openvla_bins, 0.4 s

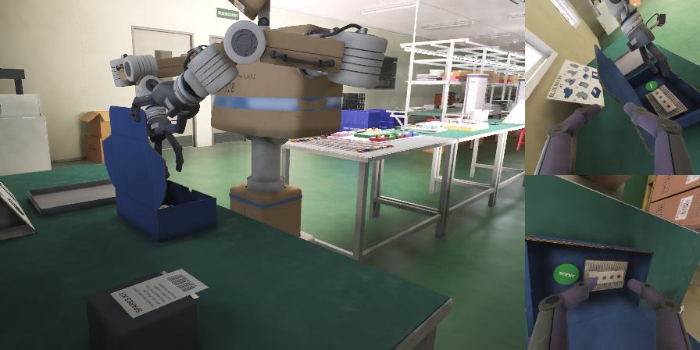R -249 -15 1023, 30 95 -11, 69 -29 -67, 45, tips 0 -31 146, 0 30 147. L -243 -110 799, -68 31 67, 73 43 53, 34, tips 0 25 146, 0 -25 147. Base. Camera 1159, 1 -97 -23

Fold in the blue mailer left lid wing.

155 187 130 127 140 126 91 128 128 128 128 128 128 102 121 155 128 128 128 69 128 128 128 128 128 128 128 128 128
